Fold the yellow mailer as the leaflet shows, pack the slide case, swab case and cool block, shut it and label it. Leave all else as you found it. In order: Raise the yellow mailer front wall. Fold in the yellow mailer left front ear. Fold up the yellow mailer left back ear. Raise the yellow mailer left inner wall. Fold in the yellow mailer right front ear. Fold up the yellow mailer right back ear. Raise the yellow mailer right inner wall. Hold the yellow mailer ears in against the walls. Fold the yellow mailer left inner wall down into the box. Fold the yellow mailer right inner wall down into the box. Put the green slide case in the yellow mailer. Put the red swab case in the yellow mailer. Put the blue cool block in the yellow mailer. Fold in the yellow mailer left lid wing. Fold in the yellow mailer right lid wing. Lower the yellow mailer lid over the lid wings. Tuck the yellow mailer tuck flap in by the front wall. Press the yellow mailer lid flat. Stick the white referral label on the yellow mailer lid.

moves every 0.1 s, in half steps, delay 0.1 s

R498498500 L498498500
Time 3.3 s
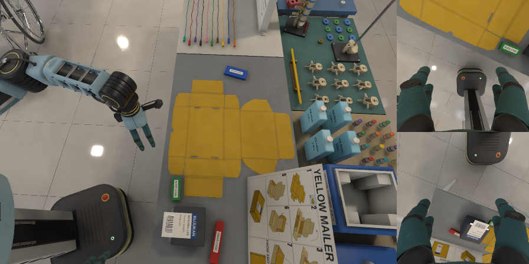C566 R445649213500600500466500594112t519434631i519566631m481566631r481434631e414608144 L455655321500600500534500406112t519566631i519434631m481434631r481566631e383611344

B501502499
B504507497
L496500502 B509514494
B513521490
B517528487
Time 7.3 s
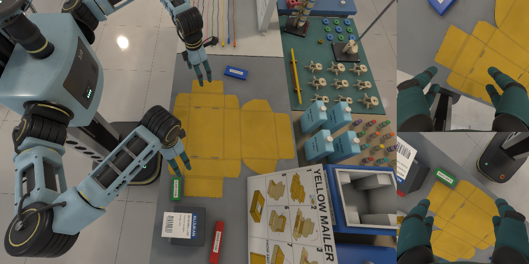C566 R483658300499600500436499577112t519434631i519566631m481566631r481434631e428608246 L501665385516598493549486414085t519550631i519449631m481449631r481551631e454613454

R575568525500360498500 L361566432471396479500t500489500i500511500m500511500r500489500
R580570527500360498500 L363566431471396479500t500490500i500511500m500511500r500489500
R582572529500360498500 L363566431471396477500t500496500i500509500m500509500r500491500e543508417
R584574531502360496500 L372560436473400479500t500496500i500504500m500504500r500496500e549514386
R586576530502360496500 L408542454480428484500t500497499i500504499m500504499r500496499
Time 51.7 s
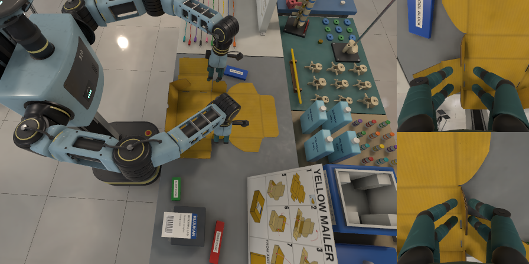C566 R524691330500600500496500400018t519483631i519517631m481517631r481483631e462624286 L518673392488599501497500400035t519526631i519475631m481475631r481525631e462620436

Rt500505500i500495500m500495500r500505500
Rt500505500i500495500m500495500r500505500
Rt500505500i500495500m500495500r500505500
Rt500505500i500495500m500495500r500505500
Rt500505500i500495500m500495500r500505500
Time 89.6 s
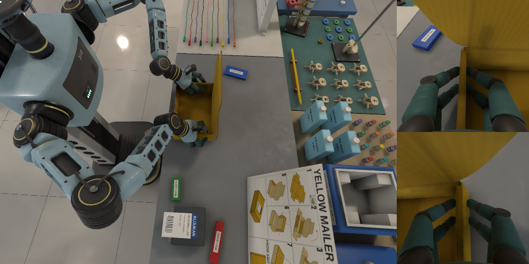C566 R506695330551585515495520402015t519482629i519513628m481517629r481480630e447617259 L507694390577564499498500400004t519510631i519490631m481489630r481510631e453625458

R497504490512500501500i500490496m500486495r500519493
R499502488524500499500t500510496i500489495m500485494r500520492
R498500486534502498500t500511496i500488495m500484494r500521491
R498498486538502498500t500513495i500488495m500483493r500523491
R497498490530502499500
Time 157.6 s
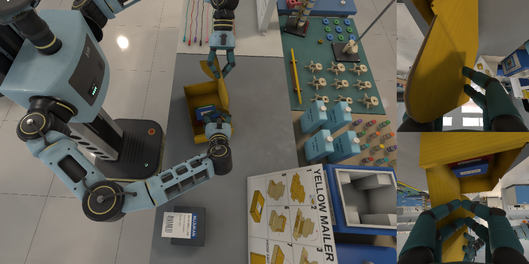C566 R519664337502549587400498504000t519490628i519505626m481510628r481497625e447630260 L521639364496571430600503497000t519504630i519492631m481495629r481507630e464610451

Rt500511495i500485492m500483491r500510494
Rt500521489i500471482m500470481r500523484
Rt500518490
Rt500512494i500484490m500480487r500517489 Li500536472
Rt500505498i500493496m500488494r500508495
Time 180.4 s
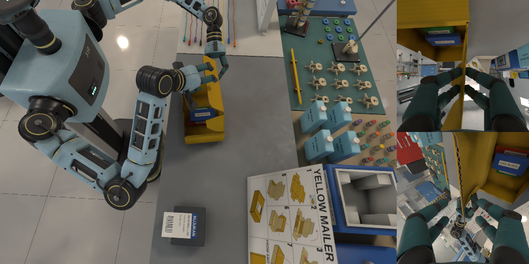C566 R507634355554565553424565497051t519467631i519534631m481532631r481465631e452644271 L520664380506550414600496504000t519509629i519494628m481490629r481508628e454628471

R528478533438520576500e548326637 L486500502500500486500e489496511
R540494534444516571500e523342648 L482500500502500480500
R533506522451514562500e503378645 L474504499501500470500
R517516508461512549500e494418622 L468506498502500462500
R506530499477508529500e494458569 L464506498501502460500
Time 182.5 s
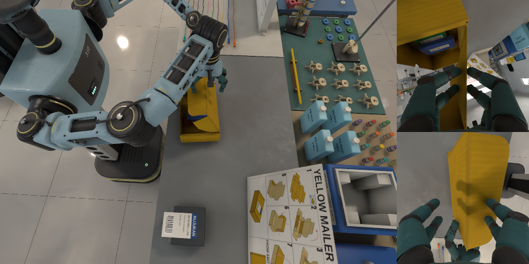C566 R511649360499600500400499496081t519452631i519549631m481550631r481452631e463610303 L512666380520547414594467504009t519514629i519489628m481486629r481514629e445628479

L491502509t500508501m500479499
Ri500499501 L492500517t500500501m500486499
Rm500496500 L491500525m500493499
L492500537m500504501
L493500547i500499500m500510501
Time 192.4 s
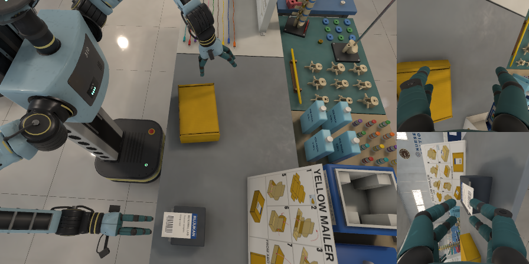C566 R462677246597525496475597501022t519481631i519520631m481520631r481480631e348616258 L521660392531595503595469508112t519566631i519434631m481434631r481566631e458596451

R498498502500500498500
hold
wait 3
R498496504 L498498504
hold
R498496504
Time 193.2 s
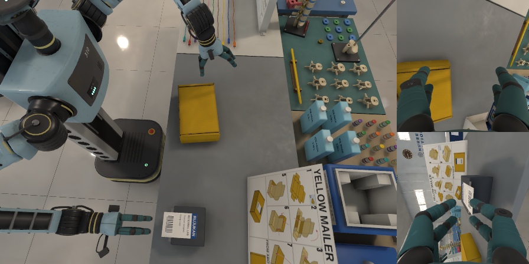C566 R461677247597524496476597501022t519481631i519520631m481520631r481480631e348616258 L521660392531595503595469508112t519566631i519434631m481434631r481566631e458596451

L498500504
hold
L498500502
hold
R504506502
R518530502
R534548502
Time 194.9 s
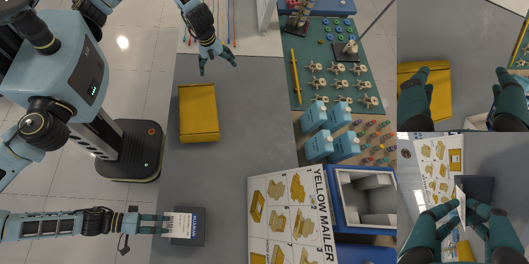C566 R474685247597524496476597501008t519487631i519512631m481512631r481488631e356630251 L521660392531595503595469508112t519566631i519434631m481434631r481566631e458596451

Rt500504500i500495500m500495500r500505500
Rt500504500i500495500m500495500r500505500
Rt500504500i500495500m500495500r500505500
Rt500504500m500499500r500501500e493514507
Rt500502499i500496498m500495498r500504498e478534519
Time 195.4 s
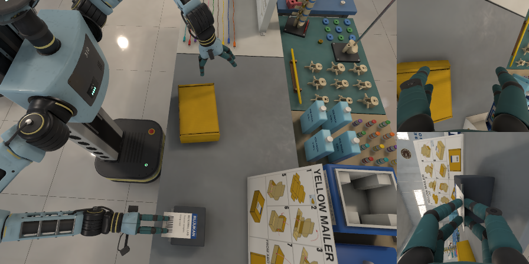C566 R474685247597524496476597501000t519492631i519507632m481507632r481493632e356630251 L521660392531595503595469508112t519566631i519434631m481434631r481566631e458596451

Rt500503498i500493496m500492496r500508496e473556529
Re472564535
Rm500493497r500507497e478558533
Rm500494497e485544526
hold
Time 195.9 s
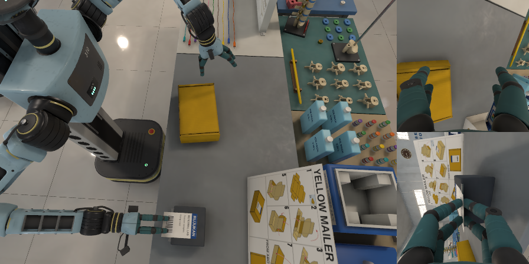C566 R474685247597524496476597501000t519493631i519506631m481506631r481493631e351640256 L521660392531595503595469508112t519566631i519434631m481434631r481566631e458596451

Re492526517
R498496500
R504482500500502504500
R510462501501500510500
R516446500500500514500
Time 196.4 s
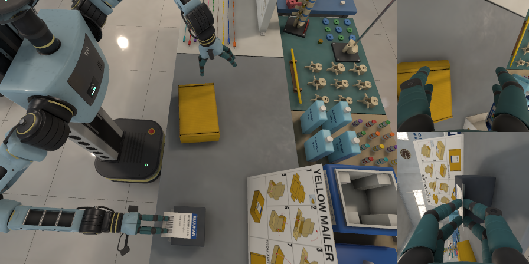C566 R474684247597525496475597501000t519493630i519506631m481506631r481493631e350645259 L521660392531595503595469508112t519566631i519434631m481434631r481566631e458596451

R522434501500500514500e513464476
R527420509500500514500e517462474
R534408518500500514500i500495498m500495498
R544408533501498510500
R554418550501496506500
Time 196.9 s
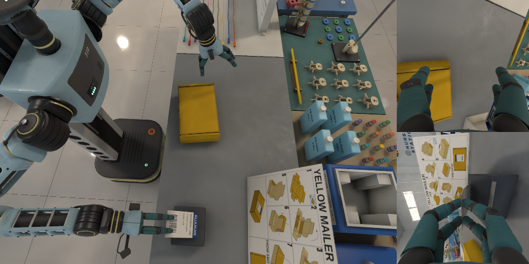C566 R480669248593536496464593502000t519492631i519505630m481506631r481493631e352638255 L521660392531595503595469508112t519566631i519434631m481434631r481566631e458596451

R570430564500496502500
R584442579500496500500
R599454607500496500500
R607466641500496500500
R604476681498496498500
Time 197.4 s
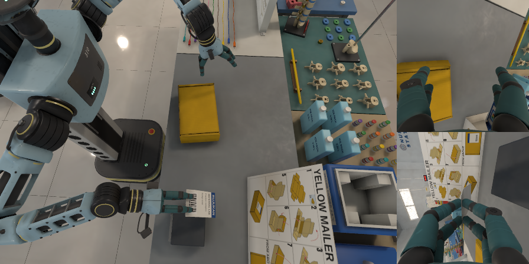C566 R495657262592538499462592501000t519492631i519505630m481506631r481493631e369640245 L521660392531595503595469508112t519566631i519434631m481434631r481566631e458596451

R591486715498496498500
R562492742498494498500e762370522
R529498754500494498500e762388574
R491506749502494500500e734418610
R460512728502494504500e699436638
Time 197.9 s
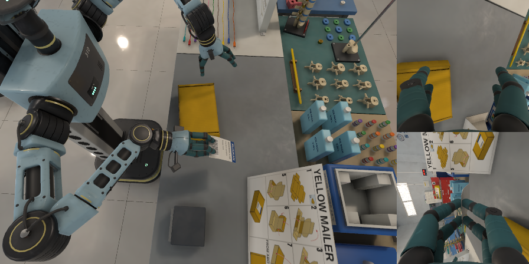C566 R512654310592538501462592499000t519492631i519505630m481506631r481493631e419619242 L521660392531595503595469508112t519566631i519434631m481434631r481566631e458596451

R436522693501494510500e655456639
R426530660500492516500e616476630
R424536630500492518500e586492613
R434536604500494518500e564500599
R455526568500496514500e540504566
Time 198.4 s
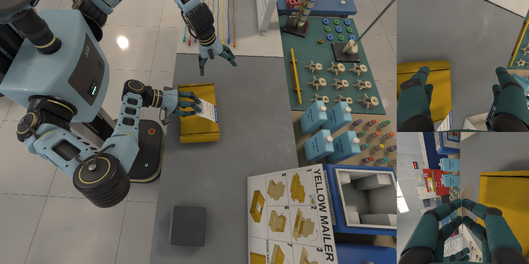C566 R499660346589546504454589498000t519492631i519505630m481506631r481493631e451610270 L521660393531595503595469508112t519566631i519434631m481434631r481566631e458596451

R476514535
hold
Ri500496498r500507496
hold
hold
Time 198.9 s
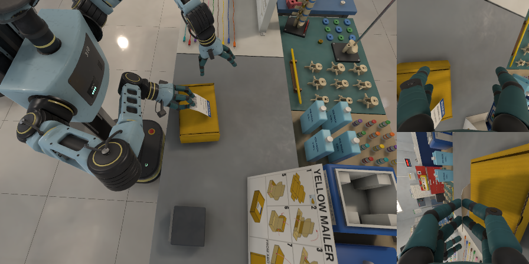C566 R495663353586550505450587497000t519492631i519506630m481506631r481493631e456610278 L521660392531595503595469508112t519566631i519434631m481434631r481566631e458596451

hold
hold
R498500498
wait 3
R498514498
R496532498 L499498492
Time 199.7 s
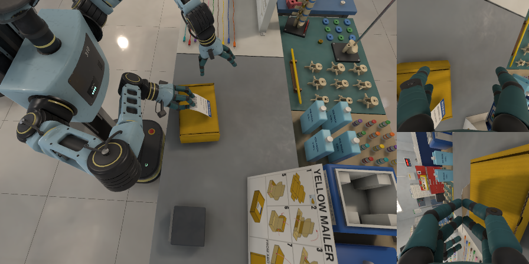C566 R495663353586550505450587497000t519492630i519506630m481506631r481493631e456610278 L521660393531595503595469508112t519566631i519434631m481434631r481566631e458596451

R490544499 L505500457500502498500
R484546500 L514504416499502494500
R480546498 L519506383501502492500
R475544497 L521510371501502490500
R475544497 L517524371499502490500
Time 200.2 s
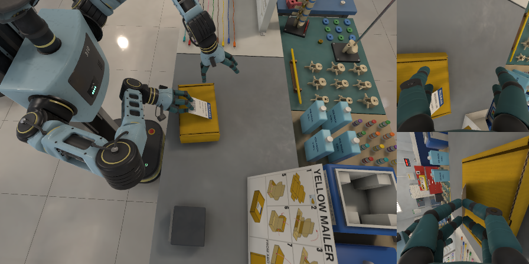C566 R493671353586550505450587497000t519492630i519506630m481506631r481493631e458615280 L524660382533594503594467507112t519566631i519434631m481434631r481566631e462596442

R478542499e508522515 L512542382499502492500
R484530500 L507558405
L504570431
L501566460
L494556483e507522477
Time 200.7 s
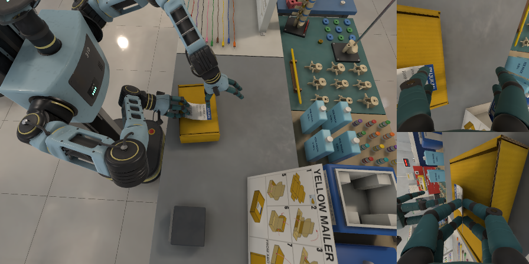C566 R490679352586550505450587497000t519492630i519506630m481506631r481493631e460619282 L527669359537593503593463506112t519566631i519434631m481434631r481566631e467603421

R498500502 L477536495
L459518497
L445506498
L443508495m500496499
L458506483m500494498
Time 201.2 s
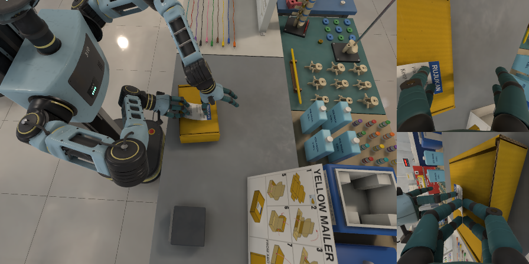C566 R490679352586550505450587497000t519493630i519506630m481506631r481493631e460619282 L522676356537593503593463506112t519566631i519434631m481438632r481566631e467604420

L479506472
L509506475i500494498m500494498
L538506483i500494498m500494498
L558504493i500495498m500495498
L565502503i500497499
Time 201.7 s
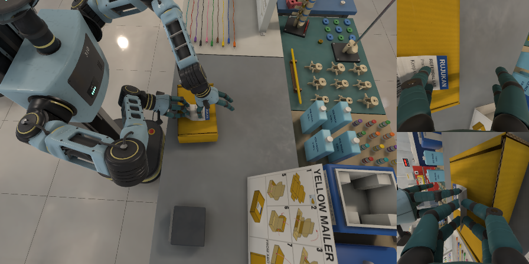C566 R490679352586550505450586497000t519492630i519506630m481506631r481493631e460619282 L520677352536593503593464506112t519566631i519434631m481432631r481566631e467604417

L549500521
L526498535i500502501m500502501
L509486539i500504502m500504502
R498498502500500502500i500497499m500496499r500505498 L499470542500500498500i500506502m500505502
R502496500498500518500t500501500i500499500m500499500r500502500 L484452570499500506500
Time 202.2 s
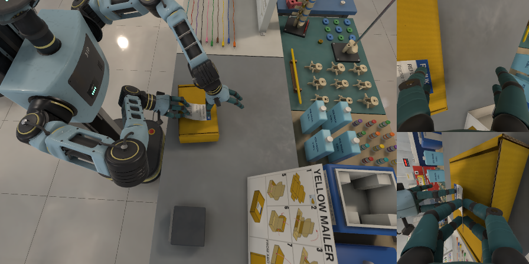C566 R490679352586550505450587497000t519493630i519506630m481506631r481493630e460619282 L528676356536593503593463506112t519566631i519430630m481430630r481566631e468607417

R508492499496500539500t500499500i500501500m500501500r500499500 L466442607500500514500
R512490501497500557500t500497500i500503500m500503500r500497500 L443444629498500518500e473454628
R514490502496500569500t500495500i500505500m500505500r500495500 L421450636500500518500
R517492504497500577500t500488500i500512500m500514500r500488500 L398462629500500516500i500499500
R517494504497500581500t500491500m500515499r500490500 L381470619500500514500
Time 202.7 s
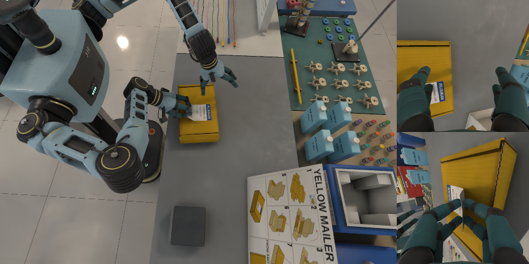C566 R492679352569572503428569495002t519490631i519509631m481508631r481491631e457615277 L521666376530596502595470506112t519566631i519435631m481434631r481566631e464598439

R517496504498500583500m500515499 L370476614500500514500
R515500504498500585500t500498500m500510499 L368478610502500514500
R512508503498500583500 L366480610502500514500
R508516503499500577500m500503500r500499500 L373482603502500514500e406522608
R502524504498500557500m500501500 L408488573
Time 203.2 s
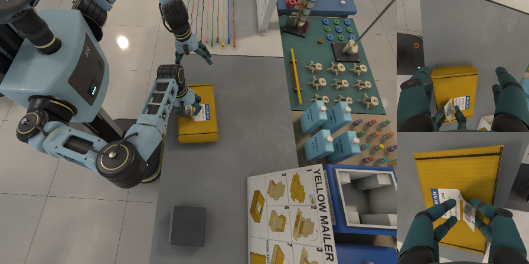C566 R494679352516599500402516494023t519481631i519520631m481525630r481481631e459616281 L495661400522598501597478506112t519566631i519433631m481434631r481566631e447596467

R498528502500500534500m500499501 L448492538
R498522500500500516500i500499500m500495501
R500514496t500497500i500502500m500497501r500497500
R496512496t500496501r500496501
R494512497t500493501i500504500m500502500r500493501
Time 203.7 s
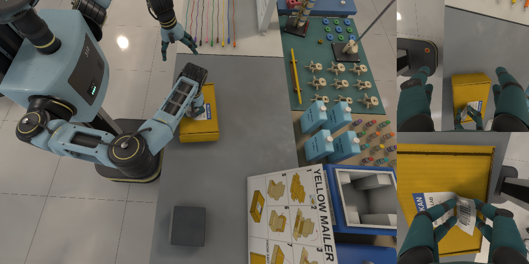C566 R494682353490599500401490494024t519481630i519521631m481523631r481481630e461621287 L483659410518598501598482506112t519566631i519433631m481434631r481566631e438599476

R492510497t500492501i500505500r500492501
R489510495t500488501i500509500m500504500r500488501 L500500498
R489510495t500487502i500510500r500488502
R489510495t500485502i500509500m500505500r500485502
R492510497t500486502i500504500r500486502
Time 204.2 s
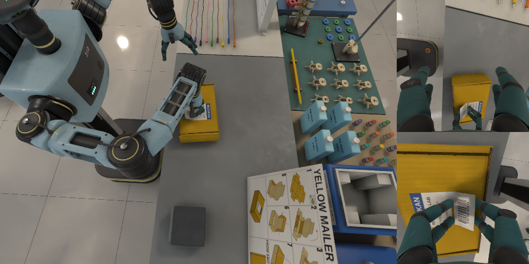C566 R493682353490600499401490494032t519477630i519525631m481526631r481477630e461621286 L483659410517598501598483506112t519566631i519433631m481434631r481566631e438599476

R494510497t500487501i500501500r500487501
Rt500489501r500489501
R500512496t500490501r500490501
Rt500494501i500499500m500499500r500495501
Rt500502500i500494499m500493499r500505500
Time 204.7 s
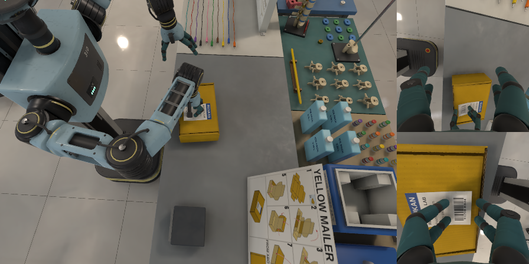C566 R491682353490600499401490494045t519469630i519530631m481530631r481469630e461620286 L483659410517598501598483506112t519566631i519433631m481434631r481566631e438599476

Rt500504500i500493499r500507500
Rt500504500
Rm500498500
Ri500500501m500501500r500502500
Rt500499501i500502501m500503501r500500501 L498496496
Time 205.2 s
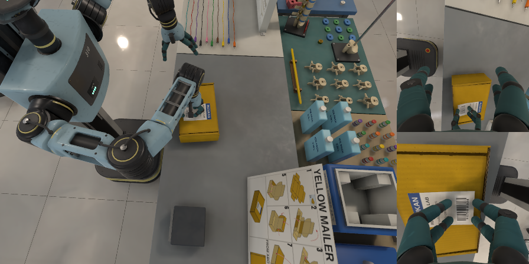C566 R492682353491600500401491494034t519473630i519524630m481524630r481474630e461620286 L483659410517598501598483506112t519566631i519433631m481434631r481566631e438599476

Ri500503501r500499501
Rt500498501m500503500
Ri500502500r500499501
Ri500502500m500502500
Rr500499501
hold
R493510495i500501500m500501500r500498501
R489506489
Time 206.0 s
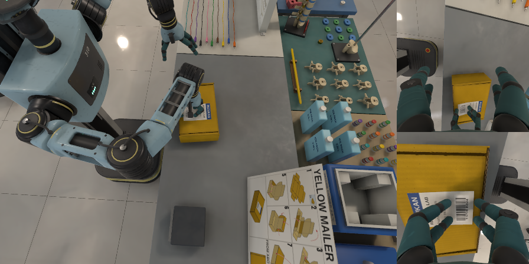C566 R492682353491600500401491494039t519472630i519528631m481528631r481473630e461620286 L483659409517598501598483506112t519566631i519433631m481434631r481566631e438599476

R476506487
R460506485
R448508486
R440508489
R446508502t500502500i500498500m500497500r500504500
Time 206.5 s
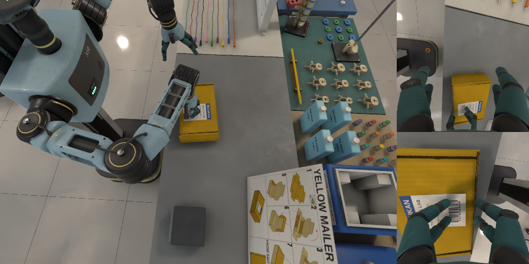C566 R487682351491600500401491494041t519471631i519528631m481528631r481469631e460620282 L483659409517598501598483506112t519566631i519433631m481434631r481566631e438599476

R462508520e503494510
R489508527m500497500
R519506524
R544506515
R561504509
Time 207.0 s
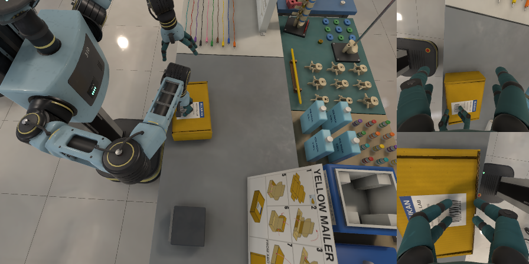C566 R482682353490600500401490494037t519474631i519527631m481526631r481471630e460619283 L483659409517598501598483506112t519566631i519433631m481434631r481566631e438599476

R559496503
R542482497t500495501i500502500m500503500r500495501
R521458471t500492502i500506501m500506501r500492502 L498500498
R505430435t500481503i500519503m500520503r500480503
R494416396501500494500t500468501i500533501m500533501r500467501
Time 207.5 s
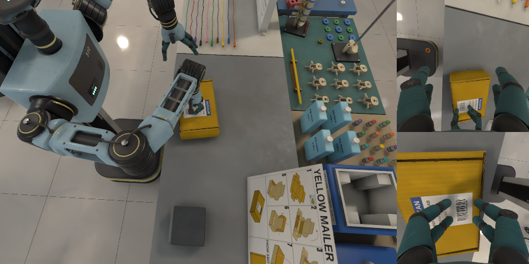C566 R492680354489599499401489494041t519471631i519528631m481527631r481472631e461619288 L484659409517599501598483506112t519566631i519433631m481434631r481566631e438599476

R489420370501500488500t500468499i500534499m500535499r500466499
R485434355500500480500t500478497
R484448347501500472500
R482458343500500468500
R482464341500500466500
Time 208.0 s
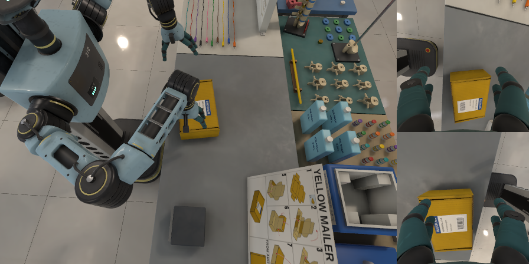C566 R492666332497600500400497494111t518435632i519563632m481563632r481437632e449613265 L483659409517598501598483506112t519566631i519433631m481434631r481566631e438599476

R483472369499500472500
R489484419498500482500
R494492464
hold
hold
